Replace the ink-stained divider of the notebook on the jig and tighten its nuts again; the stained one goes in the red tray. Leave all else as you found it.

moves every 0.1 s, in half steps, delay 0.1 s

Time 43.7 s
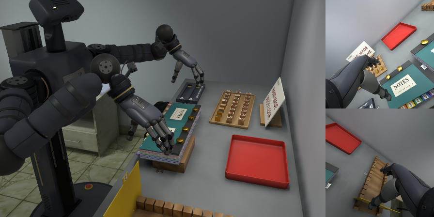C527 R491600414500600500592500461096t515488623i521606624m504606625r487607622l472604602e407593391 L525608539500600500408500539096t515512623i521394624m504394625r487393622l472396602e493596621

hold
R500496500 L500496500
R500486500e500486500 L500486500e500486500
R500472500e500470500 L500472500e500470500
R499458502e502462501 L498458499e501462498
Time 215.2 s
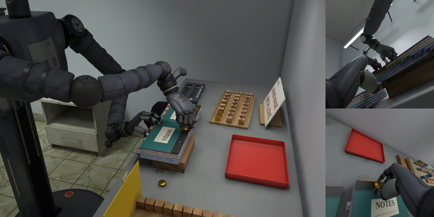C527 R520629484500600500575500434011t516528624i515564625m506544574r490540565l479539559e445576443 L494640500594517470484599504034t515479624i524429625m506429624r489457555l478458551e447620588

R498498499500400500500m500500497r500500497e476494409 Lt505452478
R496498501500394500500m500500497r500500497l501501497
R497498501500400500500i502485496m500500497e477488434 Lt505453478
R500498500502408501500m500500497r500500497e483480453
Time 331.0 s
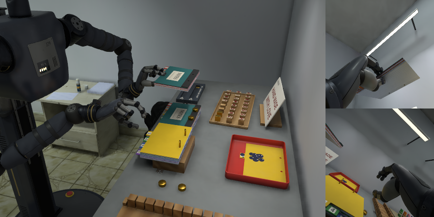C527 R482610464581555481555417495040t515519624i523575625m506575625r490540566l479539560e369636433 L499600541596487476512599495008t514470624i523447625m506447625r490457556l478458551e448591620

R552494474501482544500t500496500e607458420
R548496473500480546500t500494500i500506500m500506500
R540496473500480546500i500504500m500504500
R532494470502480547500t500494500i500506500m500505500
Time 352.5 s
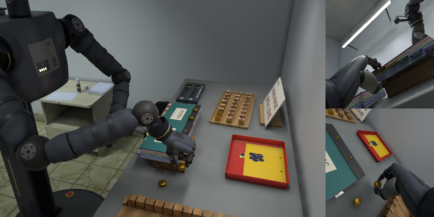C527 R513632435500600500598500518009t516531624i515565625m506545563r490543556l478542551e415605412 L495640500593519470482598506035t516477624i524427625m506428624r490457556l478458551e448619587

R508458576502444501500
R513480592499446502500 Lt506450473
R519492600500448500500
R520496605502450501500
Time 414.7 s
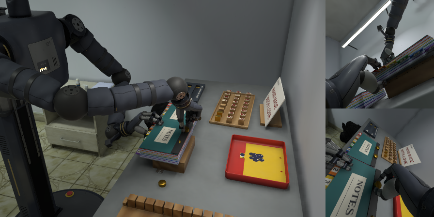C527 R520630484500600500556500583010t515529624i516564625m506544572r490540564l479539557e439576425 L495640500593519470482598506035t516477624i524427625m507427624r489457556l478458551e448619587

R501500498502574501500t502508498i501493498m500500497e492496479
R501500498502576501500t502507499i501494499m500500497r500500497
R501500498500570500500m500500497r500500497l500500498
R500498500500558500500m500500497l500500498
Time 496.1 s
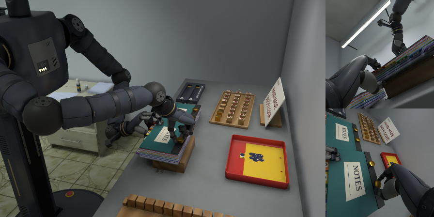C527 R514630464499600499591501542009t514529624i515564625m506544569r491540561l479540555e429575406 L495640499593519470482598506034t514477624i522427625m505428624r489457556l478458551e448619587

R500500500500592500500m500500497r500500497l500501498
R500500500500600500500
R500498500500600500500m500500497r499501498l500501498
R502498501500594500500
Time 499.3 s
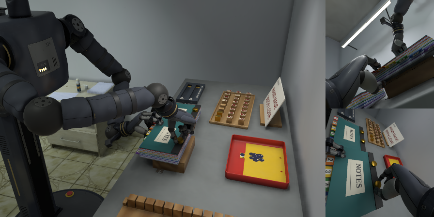C527 R514630465499600499585501552009t514530624i515564625m507544569r490540561l479540555e429575406 L495640499593519470482598506035t514477624i522427625m505428624r489457556l478458551e448619587

R501500498500588500500m500500497l500500498
R500500500500596500500
R502500501500600500500m500500497r500501498l500501498
R502500501500598500500
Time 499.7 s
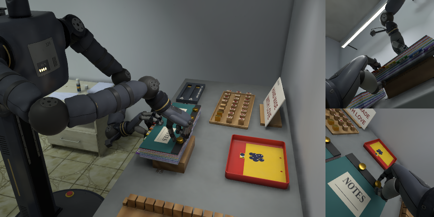C527 R514630464499600500598501479009t514530624i515564625m507544565r490540559l479540553e432578412 L495640499593519470482598506034t514477624i522427625m505428624r489457556l478458551e448619587

R500500500498590499500
R500498500498578499500m500501499r499501499l500501499
R500498500500556500500
R500500500499526502500
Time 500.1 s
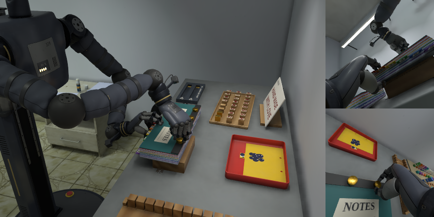C527 R514629464501600500572500430009t514529624i515563625m507544563r490541557l478541551e438581424 L495640499593519470482598506035t514477624i522427625m505428624r489457556l478458551e448619587

Rr500501499
hold
R500500500500500500500
hold
Rt503514496i502486496r500501499
Rt501506499i501494499
R500500500500502500500t500499500i500501500r500499500
R500500500500500500500t500498500i500502500r500499500
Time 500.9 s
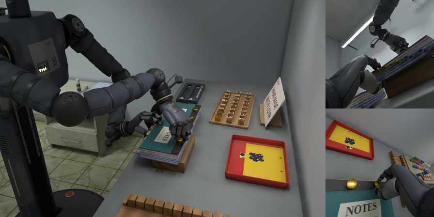C527 R514630464500600500570500428010t514529624i515564626m507544563r490543556l478542551e438581426 L495640499593519470482598506035t514477624i522427625m505428624r489457556l478458551e448619587

R500500500500494500500t500497500i500503500
R500500500500460500500e488492465
R500500500500420500500
R499500497500396500500i500501500m500499504r500499502l500500502
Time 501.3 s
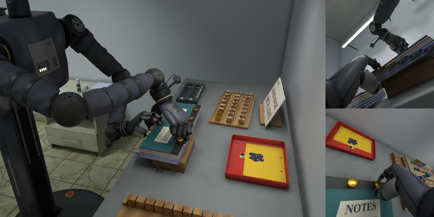C527 R514630465500600500583500444015t514526624i515567626m507545563r490542556l478542551e435579419 L495640500593519470482598506034t514477624i522427625m505428624r489457556l478458551e448619587

R499500497502390501500t501500500e462486427
R500498500502398501500m500500506r500499506l500499503
R502496501501408498500m499500503r500499504l501497504e482474463
R500498500501414498500l500499503
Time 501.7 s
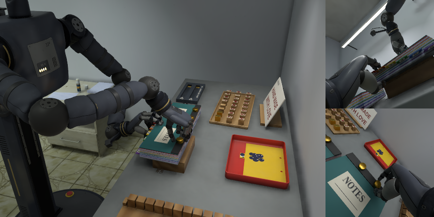C527 R514630464499600500600501508015t514526624i515568626m507544567r490540559l478541553e430577408 L495640499593519470482598506034t514477624i522427625m505428624r489457556l478458551e448619587

R501498498503420499500m499500502r500500502
R501500498502424501500m500500502r500500502l500500502
R502500501500422500500m500500502r500500502
R502500501500418500500m500500502r500500502
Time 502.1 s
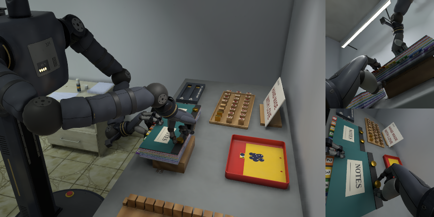C527 R514629464499600499573501568015t515526624i515568626m506543570r490540563l478540557e430576408 L495640499593519470482598506034t514477624i522427625m505428624r489457556l478458551e448619587

R499500502502428501500t500505500i500494500m500500504r500500503l501500502
R499500502503458499500
Ri500494500
R498500499498500499500i500496499
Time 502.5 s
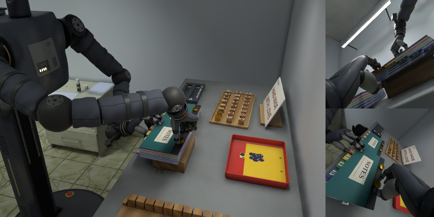C527 R514629465500600500540500592011t515528624i515565626m506543574r490540566l479539559e433578414 L495640500593519470482598506035t514477624i522427625m505428624r489457556l478458551e448619587

R498500499498512499500t501509498i501490497m500500498r500501498l500500499
R501500498500532500500t502515495i503484494m500500497r500500497l500500497
R501500498500552500500t502518494i503483494m500500497e482488465
R499500497500568500500t503519494i503483494m500500497r500500497e480492464
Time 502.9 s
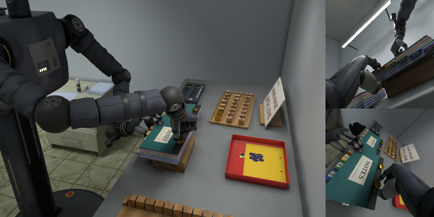C527 R514630464500600500554500584010t514529624i516563625m506543572r490540564l479539557e431577410 L495640499593519470482598506034t514477624i522427625m505428624r489457556l478458551e448619587

R498500499500576500500t502518495m500500497r500500497l501501498e479508474
R500500500500580500500m500500497l501501498
R500500500500582500500m500500497r500500497l501501498
R500500500500586500500m500500497l500500498
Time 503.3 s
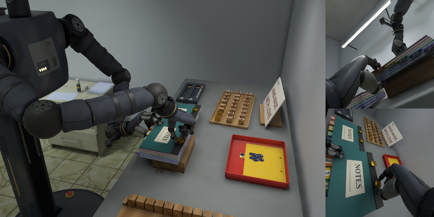C527 R514630464500600499587501550009t514529624i516563625m506544569r490540561l479540555e428578406 L495640499593519470482598506035t514477624i522427625m505428624r489457556l478458551e448619587

R499500502500594500500
R500500500500600500500t503517495m500500497r500501497l500500498
R502500501500598500500
R502500501500592500500
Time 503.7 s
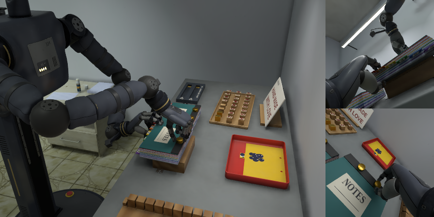C527 R514630464500600500597500475009t514529624i516563625m506544565r491540558l479540553e433580415 L495640499593519470482598506035t514477624i522427625m505428624r489457556l478458551e448619587

R499498502500582500500m500501498r499501499l500501499
R500498500499564502500t502512497i501489497m500501499
R500500500499536502500t500503499i500497499m500500501r500500501l500500501
Rt500499500i500501500m500499501r501499501l500499501
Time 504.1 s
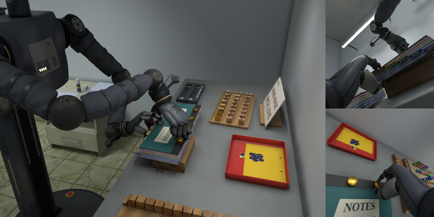C527 R514629464500600501571500430010t514529624i516564625m507545563r490541557l479541551e437582426 L495640499593519470482598506035t514477624i522427625m505428624r489457556l478458551e448619587

Rt500498500i500502500
R500500500500484500500t500497500i500503500e498492485
R500500500500444500500
R501500498499408502500
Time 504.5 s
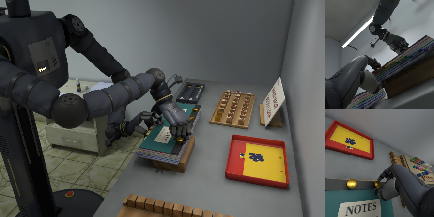C527 R514629465500600501573500431013t513527624i516566625m507544564r491540558l478540552e437582425 L495640499593519470482598506034t514477624i522427625m505428624r489457556l478458551e448619587

R499500497500392500500t501500500i500501500m500500504r499500503l501499502e461486423 Lt506450474
R498500499500392500500m500500506r499500504l501498503
R499498502500400500500m500500506r499499504l500499505e472478449
R500500500503410499500t501500500m500500502r500500502l500500504
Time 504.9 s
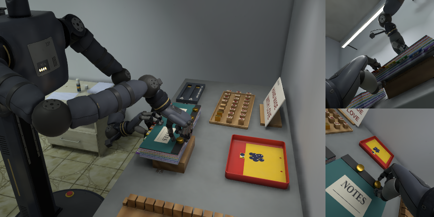C527 R514630464499600499600501506015t514525624i516568625m507543569r490540561l479539555e429578408 L495640499593519470482598506034t514477624i522427625m505428624r489457556l478458551e448619587

R501498498503416499500m500500502r500500502
R501498498502420501500m500500502r500500502
R503498499502422501500i499500500r500500502l500500502
R502500501502418501500m500500502r500500502
